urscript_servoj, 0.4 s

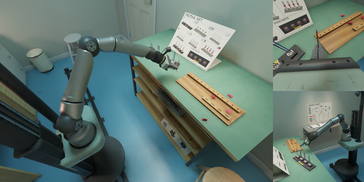R joints -40 46 -41 86 -32 18 75, 766 56 90, 71 -39 -59, -48 -88 0, 2. Torso joints 378. Base. Camera 224 -435 697, 26 58 -77, 87 -49 -8
servoj([-0.7040, 0.8022, -0.7139, 1.5033, -0.5528, 0.3167, 1.3149])
rq_move(250)
set_torso([0.378])
set_base([0.000, 0.000, 0.0000])

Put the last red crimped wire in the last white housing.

servoj([-0.6980, 0.9297, -0.6179, 1.1930, -0.4742, 0.5605, 1.2967])
rq_move(255)
